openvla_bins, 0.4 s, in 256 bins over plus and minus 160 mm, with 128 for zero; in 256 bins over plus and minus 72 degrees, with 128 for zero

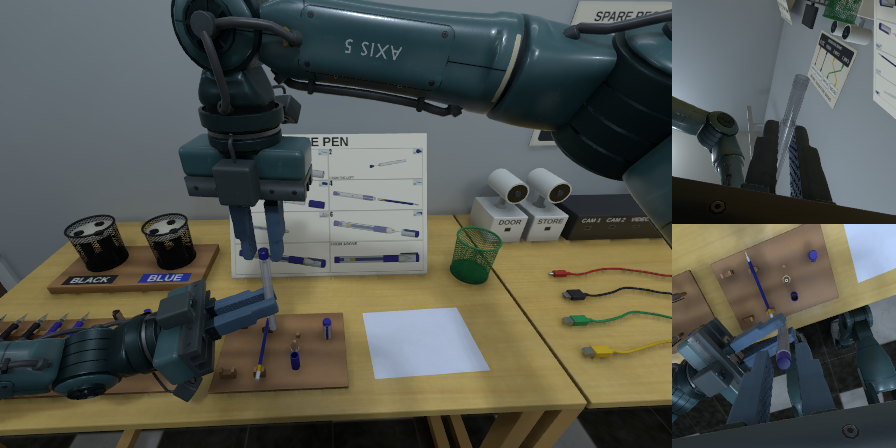R -82 26 339, -1 84 54, 100 5 -7, 21. L -88 98 382, 94 -30 15, -29 -52 80, 11. Base. Camera 439, 0 -84 -54

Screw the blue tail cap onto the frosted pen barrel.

128 128 128 128 62 85 0 128 128 128 128 128 128 0 128 128 128
